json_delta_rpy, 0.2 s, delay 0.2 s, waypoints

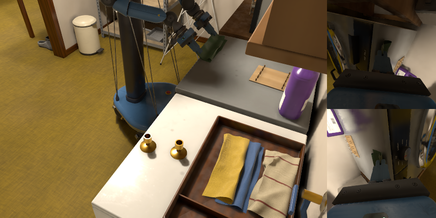R 403 -159 879, 77 0 -64, -64 0 -77, 3. L 405 64 880, 77 -1 -64, 64 -1 77, 3. Base. Camera 805 -1367 1610, -34 66 -67, 89 45 0

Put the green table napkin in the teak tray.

{"right": {"position": {"x": 22.4, "y": 0.1, "z": 40.0}, "rotation": {"roll": -0.2, "pitch": 0.4, "yaw": 0.0}, "grip": 0.04}, "left": {"position": {"x": 22.4, "y": 0.1, "z": 40.0}, "rotation": {"roll": -0.1, "pitch": 0.4, "yaw": 0.0}, "grip": 0.04}, "base": {"forward": 0.0, "left": 0.5, "turn_left": 0.0}}
